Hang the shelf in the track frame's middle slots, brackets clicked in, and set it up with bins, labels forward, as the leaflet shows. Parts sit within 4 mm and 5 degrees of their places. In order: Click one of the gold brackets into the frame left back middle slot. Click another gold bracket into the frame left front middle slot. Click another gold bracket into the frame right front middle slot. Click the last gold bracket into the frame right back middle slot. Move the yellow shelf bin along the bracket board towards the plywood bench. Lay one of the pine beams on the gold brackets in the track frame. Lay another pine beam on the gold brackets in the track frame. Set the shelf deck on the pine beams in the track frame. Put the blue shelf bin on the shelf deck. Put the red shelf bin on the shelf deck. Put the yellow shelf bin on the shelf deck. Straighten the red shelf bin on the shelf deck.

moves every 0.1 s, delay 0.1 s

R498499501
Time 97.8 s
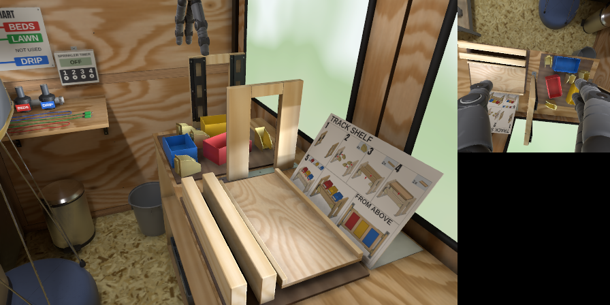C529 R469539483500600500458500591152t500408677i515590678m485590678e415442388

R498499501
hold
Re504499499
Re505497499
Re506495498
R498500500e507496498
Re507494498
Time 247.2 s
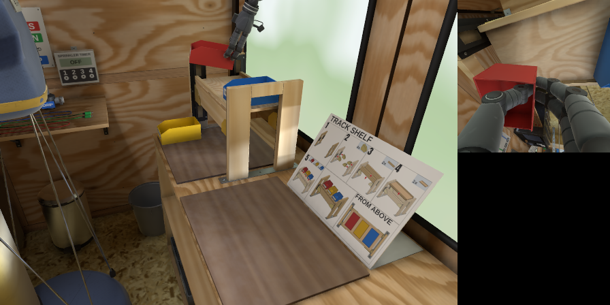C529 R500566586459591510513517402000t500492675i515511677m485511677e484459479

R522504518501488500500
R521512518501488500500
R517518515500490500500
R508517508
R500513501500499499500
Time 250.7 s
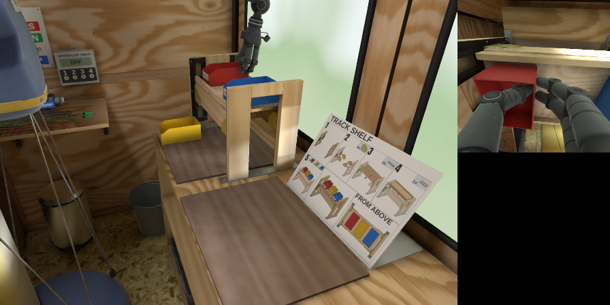C529 R512583594478598499534506406004t500488676i515514677m485514677e472465501

Rm500510501
R498498499i500506501m500506501
Ri500502500
R498496500
R498486500t500500501
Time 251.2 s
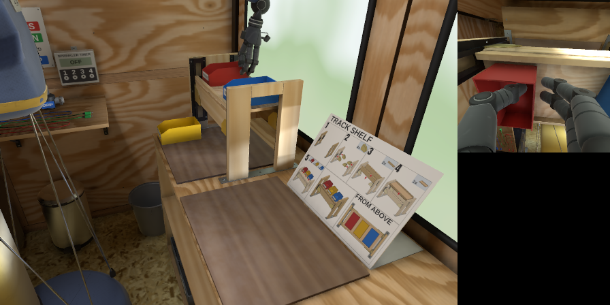C529 R512583594478598499534507406026t500475676i515523678m485523678e472465501

R497473499t500495501i500505501m500505500
R490462495500500499500t500487501i500513501m500514500
R481460490500500498500t500479500i500521500m500521500
R468475482500499498500t500474500i500526500m500526500e512477473
R457493476500499497500t500473499i500528499m500528499e518487467
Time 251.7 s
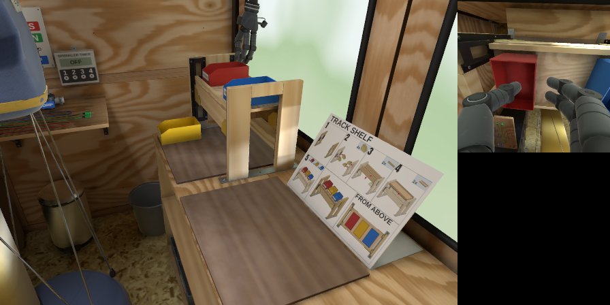C529 R505567590481598499535506406064t500456677i515542678m485542679e475450491

R453504475500500497500t500473500i500528500m500529500
R451507477500500497500t500480500i500521500m500521500
R450509482500499497500t500488500
R448512487499499496500
R447515493499500496500
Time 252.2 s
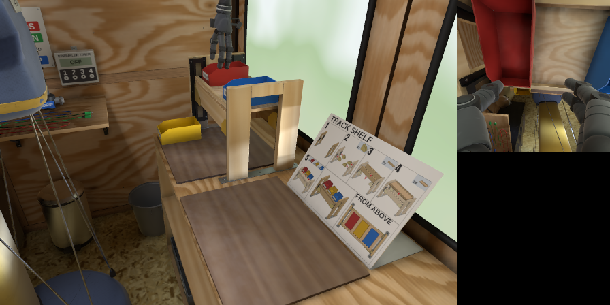C529 R479573579489599499536504407120t500428677i515571679m485571679e482446476

R447518498500500497500m500501499
R451522502500500497500
R454526505500500497500
R458534506500499497500e493519524
R465540506501499497500e493524525
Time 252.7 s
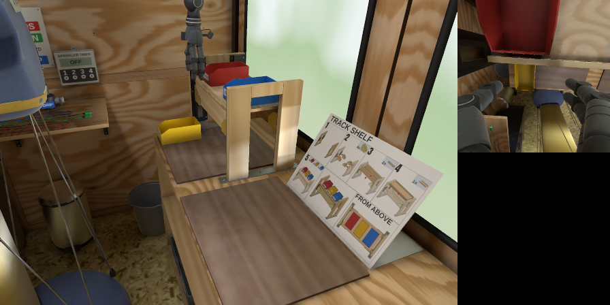C529 R453587580495600499536501407122t500427677i515571679m485571678e479453485

R473544506501500498500e495530523
R478547505500500499500
R481550504500500499500
R482550504501500498500
R483544505501500498500
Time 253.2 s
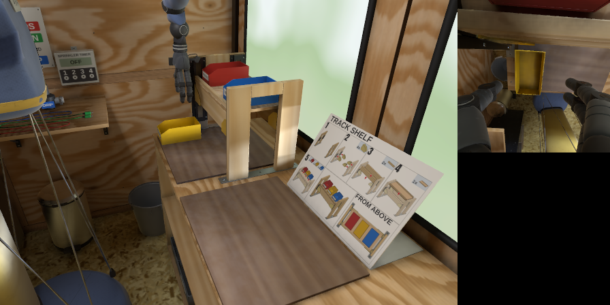C529 R442614583498600499536500407122t500427677i515571679m485572678e476470497

R485538504
R489527503501500499500
R493515502
R496506500
hold
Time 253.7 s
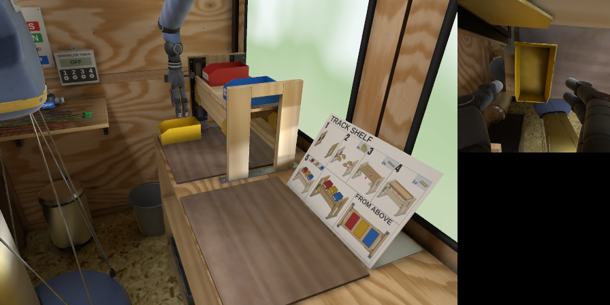C529 R438627584499600500536500407122t500427677i515571679m485572678e474480502

R499499500
hold
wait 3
R499499500
R500499500
R500499501
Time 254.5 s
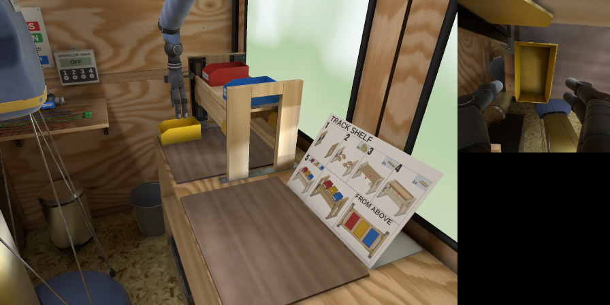C529 R438627584500600500536500407122t500427677i515571679m485572678e474480502

hold
R499499500
hold
R499500500
R499509501500500499500
R499518501
R499524501
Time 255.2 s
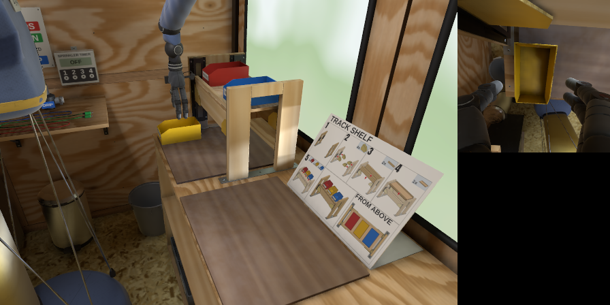C529 R438630584500600500536500407122t500427677i515571679m485572678e474484503

R500525501500501499500e496517507
R499525500
R499523500t500504499i500497499m500495500
R497519499t500505499m500494500
R499511500t500505500i500496500
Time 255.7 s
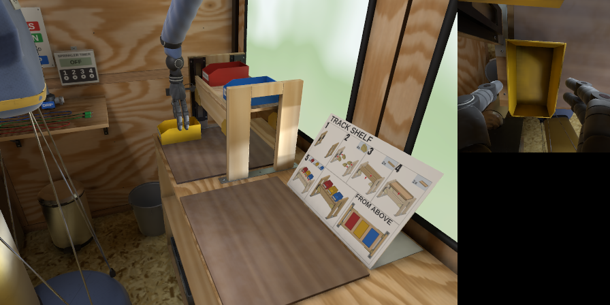C529 R439644585501600500536499407118t500429677i515569678m485569678e472492506

R499505500i500495500m500494500
Ri500494500m500494500
Rt500502500m500494500
Rt500503500i500495500m500494500
Rt500503500i500495500m500499500
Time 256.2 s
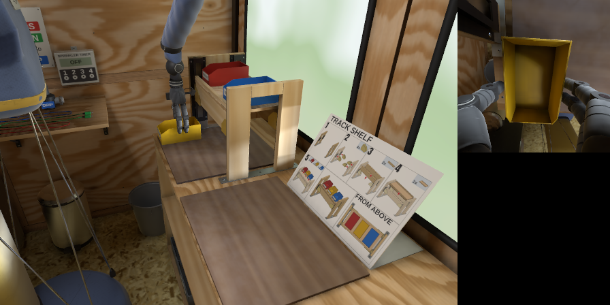C529 R439646585501600500536500407106t500433677i515563678m485561678e472494506

Rt500504500i500495500
Rt500499500i500495500
Rt500506500i500495500m500494500
R499496500t500520500i500485500m500483500
R499485500t500534497i500475498m500473498
R498472500t500537496i500472498m500472498
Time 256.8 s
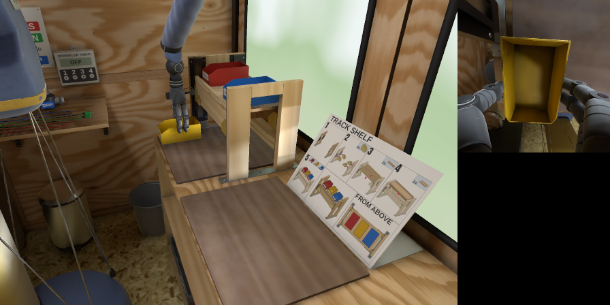C529 R439643585501600500536500407099t500436677i515558678m485558678e472492505

R494459497t500539495i500470497m500470497
R489450492
R484449486
R479451483e504465489
R477453481e502466490
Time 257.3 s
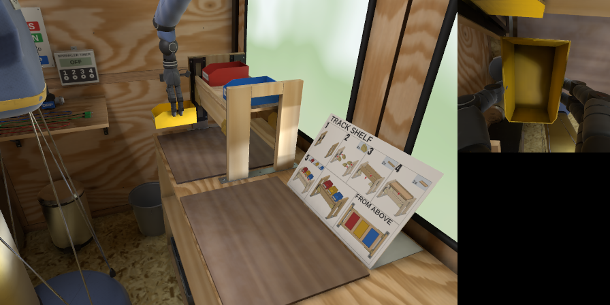C529 R432619579501600501535500406098t500437676i515558678m485558678e475474500

R478453481e502467489
R482452481
R489450482
R500449483
R511450485
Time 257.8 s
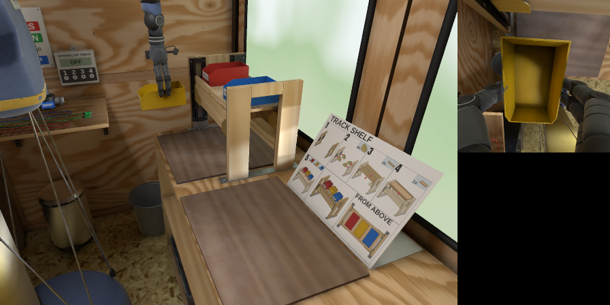C529 R425593569501600501535500406098t500437676i515558678m485558678e477455490

R523454489e507467470
R533459492
R540464495
R544467497
R544469498
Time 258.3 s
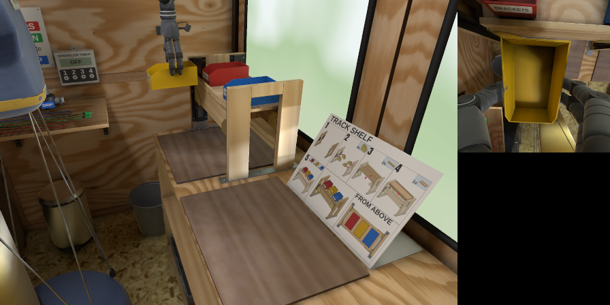C529 R444572564501600500535500406098t500437676i515558678m485558678e481440473

R544470498
R546473499e502485481
R547477500
R548484502
R551490503
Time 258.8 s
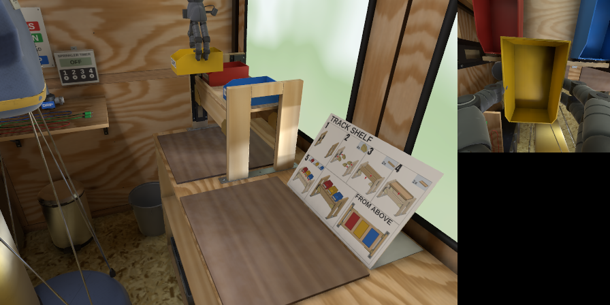C529 R470559564500600500536500407098t500437676i515558678m485558678e483433463

R552498505500500499500
R551505506
R550509507e501511509
R548511507
R536518506
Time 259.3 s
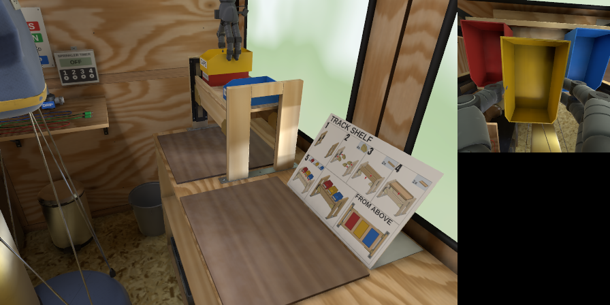C529 R499562567500600500536500407098t500437676i515558678m485558678e484437464

R523525504
R511523502500500498500
R501515501
R497506500
hold
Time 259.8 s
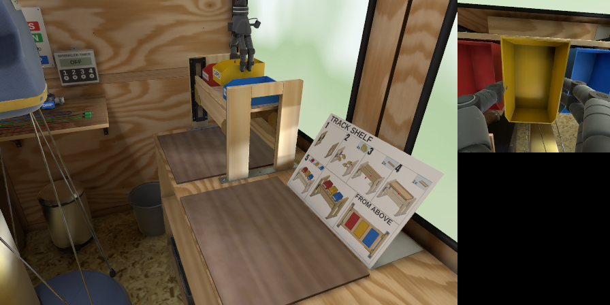C529 R506572567501600500536499407098t500437676i515558678m485558678e486444467

hold
hold
R498499501
hold
hold
hold
